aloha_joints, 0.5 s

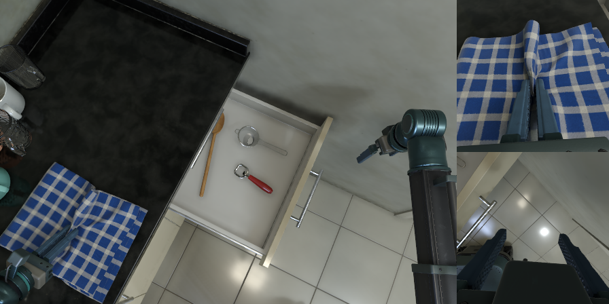R joints 22 144 158 0 -90 -16, 703 -429 758, 1 0 -100, -10 -99 0, 80. L joints 29 135 131 47 -78 100, 756 373 837, 53 -52 -67, -71 -71 -1, 8. Torso joints 507. Camera 584 38 1678, 27 -9 -96, -32 -95 0
[0.514, 0.135, 0.131, 0.817, -1.364, 1.751, 0.10, 0.377, 0.144, 0.158, 0.002, -1.566, -0.274, 1.00, 0.507]

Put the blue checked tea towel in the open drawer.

[0.548, 0.127, 0.123, 1.087, -1.359, 1.669, 0.08, 0.378, 0.143, 0.158, 0.002, -1.566, -0.275, 1.00, 0.506]
